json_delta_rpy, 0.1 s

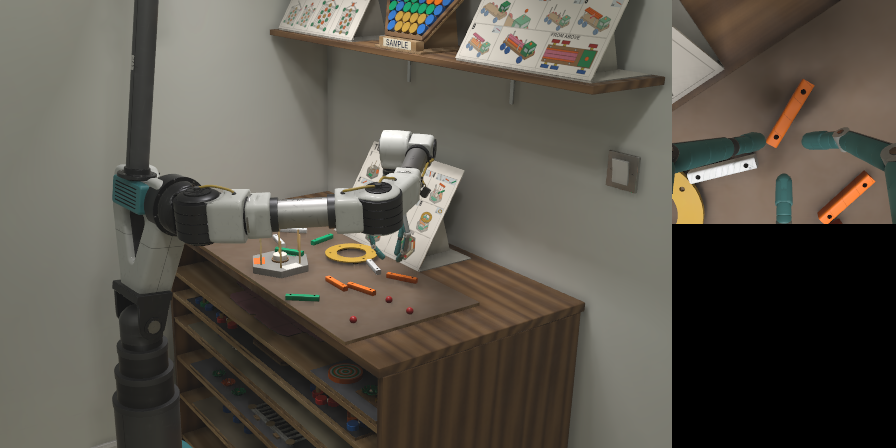R 616 -229 78, 0 0 -100, -93 -37 0, 38, tips 0 -25 199, 22 12 199, -22 12 199. Base. Camera -832 -1754 863, 60 73 -32, 77 -64 0

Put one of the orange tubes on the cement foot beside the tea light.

{"arm": {"position": {"x": 1.4, "y": -3.4, "z": -6.1}}}
